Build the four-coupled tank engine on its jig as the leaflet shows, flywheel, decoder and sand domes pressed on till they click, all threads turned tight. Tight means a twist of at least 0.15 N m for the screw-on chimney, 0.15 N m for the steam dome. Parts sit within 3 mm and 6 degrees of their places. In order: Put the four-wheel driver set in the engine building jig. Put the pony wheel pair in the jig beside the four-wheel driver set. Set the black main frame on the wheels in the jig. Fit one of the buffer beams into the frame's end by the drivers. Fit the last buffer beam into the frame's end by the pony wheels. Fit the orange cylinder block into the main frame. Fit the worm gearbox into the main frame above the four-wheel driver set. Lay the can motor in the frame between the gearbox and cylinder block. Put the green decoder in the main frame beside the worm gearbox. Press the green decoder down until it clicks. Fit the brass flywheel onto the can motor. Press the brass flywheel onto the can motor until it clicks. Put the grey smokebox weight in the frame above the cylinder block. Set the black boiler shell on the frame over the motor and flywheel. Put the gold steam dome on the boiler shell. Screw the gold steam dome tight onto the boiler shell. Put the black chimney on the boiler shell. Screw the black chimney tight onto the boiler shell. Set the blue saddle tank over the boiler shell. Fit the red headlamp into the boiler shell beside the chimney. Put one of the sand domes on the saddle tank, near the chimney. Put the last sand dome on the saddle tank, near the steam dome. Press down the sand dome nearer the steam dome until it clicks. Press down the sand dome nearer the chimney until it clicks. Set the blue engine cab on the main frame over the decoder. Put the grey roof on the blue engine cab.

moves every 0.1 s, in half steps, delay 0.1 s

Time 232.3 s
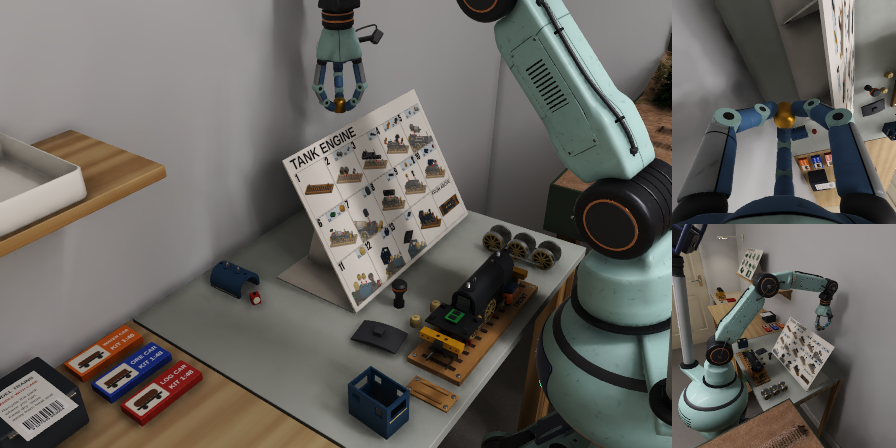C531 R501610554499600500506500400019t500483646i515509646m484510646e558542488

R572482436500490500500
R572518438498490500500
R565556445498490498500
R556582452498488498500
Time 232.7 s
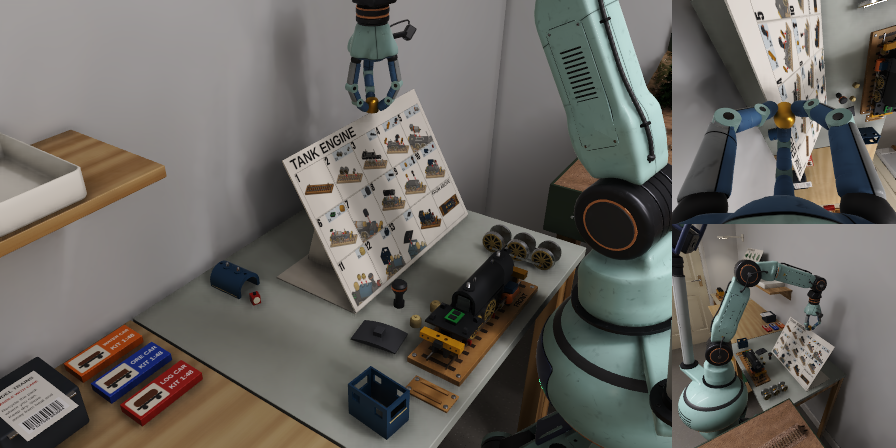C531 R516613541499600500513500401019t500483646i515509646m484510646e570532474

R552590451500488500500
R556590450500490500500
R565582443500492500500m513493493
R569572442500492500500
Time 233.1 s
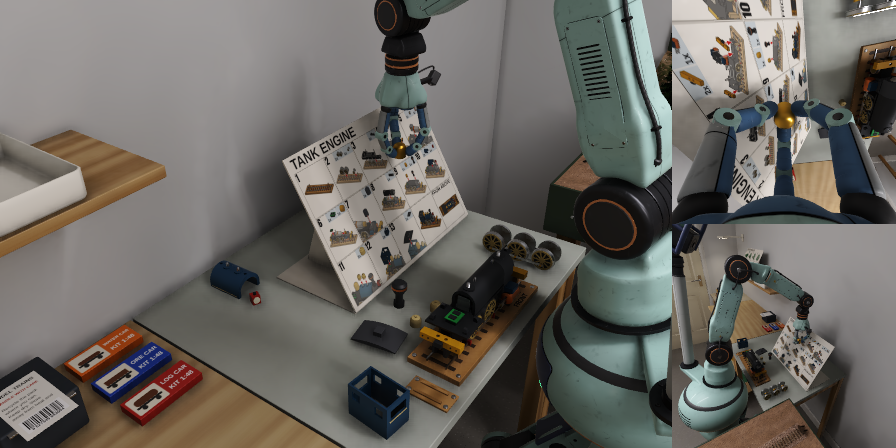C531 R530634528499600500522500402019t500483646i515509646m484510646e575529468

R565560445500492500500
R556548452498494498500
R542534466498496498500
R526522478500496500500
